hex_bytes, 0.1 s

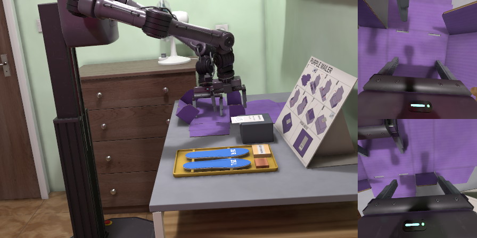R 164 497 1768, 8 99 14, 100 -7 -6, 110. L 78 550 1866, -2 94 -35, -100 0 6, 100. Base. Camera 567, -3 29 96, 100 9 0

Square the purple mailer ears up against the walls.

8157C07C28407F480C000800800800800800800168800800800
